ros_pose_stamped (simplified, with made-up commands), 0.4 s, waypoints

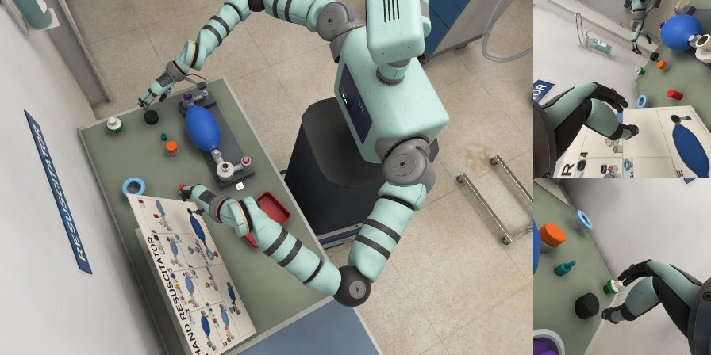R 628 -273 89, 45 -2 -89, 81 44 40, 55, tips 13 5 104, 20 73 105, 5 73 105. L 584 127 192, 42 -9 -90, -41 87 -28, 35, tips 13 -16 105, 20 -63 105, 5 -63 105. Base. Camera 576 465 1156, -19 -34 -92, -95 30 8
right_pose: {position: {x: 0.6280, y: -0.2730, z: 0.0893}, orientation: {x: 0.518, y: 0.823, z: 0.114, w: 0.201}}
right_gripper: {position: 0.0554}
right_thumb: {thumb_x: 0.0130, thumb_y: 0.0054, thumb_z: 0.1043}
right_index: {index_x: 0.0203, index_y: 0.0732, index_z: 0.1054}
right_middle: {middle_x: 0.0054, middle_y: 0.0734, middle_z: 0.1055}
left_pose: {position: {x: 0.5841, y: 0.1266, z: 0.1923}, orientation: {x: -0.237, y: 0.946, z: -0.095, w: 0.201}}
left_gripper: {position: 0.0346}
left_thumb: {thumb_x: 0.0128, thumb_y: -0.0158, thumb_z: 0.1046}
left_index: {index_x: 0.0197, index_y: -0.0628, index_z: 0.1054}
left_middle: {middle_x: 0.0054, middle_y: -0.0632, middle_z: 0.1053}
base: {forward: 0.0000, left: 0.0000, turn_left: 0.000}

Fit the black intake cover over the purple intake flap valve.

right_pose: {position: {x: 0.6467, y: -0.2711, z: 0.0238}, orientation: {x: 0.534, y: 0.845, z: -0.002, w: 0.003}}
right_gripper: {position: 0.0556}
right_thumb: {thumb_x: 0.0131, thumb_y: 0.0050, thumb_z: 0.1043}
right_index: {index_x: 0.0203, index_y: 0.0734, index_z: 0.1054}
left_pose: {position: {x: 0.5843, y: 0.1267, z: 0.1921}, orientation: {x: -0.238, y: 0.946, z: -0.096, w: 0.200}}
left_thumb: {thumb_x: 0.0128, thumb_y: -0.0156, thumb_z: 0.1046}
left_index: {index_x: 0.0202, index_y: -0.0630, index_z: 0.1055}
left_middle: {middle_x: 0.0054, middle_y: -0.0627, middle_z: 0.1053}
